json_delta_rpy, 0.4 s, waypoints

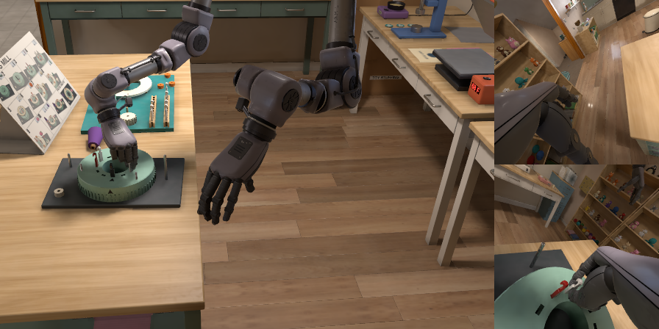R 480 -123 89, 1 8 -100, 12 99 8, 0, tips 14 37 124, 21 55 126, 5 44 63, -12 43 56, -28 40 51. L 592 424 327, 0 0 -100, -100 0 0, 96, tips 15 12 123, 26 -105 124, 5 -106 125, -16 -106 122, -40 -102 103. Base. Camera 1149 1031 947, -59 -59 -55, -72 69 3

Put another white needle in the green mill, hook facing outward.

{"right": {"position": {"x": 0.0, "y": 0.0, "z": 0.1}, "grip": 0.08, "thumb": {"thumb_x": 1.0, "thumb_y": -7.4, "thumb_z": -0.2}, "index": {"index_x": 1.0, "index_y": 7.3, "index_z": -0.9}, "middle": {"middle_x": 0.0, "middle_y": -2.0, "middle_z": 7.2}, "ring": {"ring_x": 0.0, "ring_y": -1.0, "ring_z": 5.0}, "little": {"little_x": 0.0, "little_y": -1.0, "little_z": 4.0}}, "base": {"forward": 0.0, "left": 0.2, "turn_left": 0.0}}
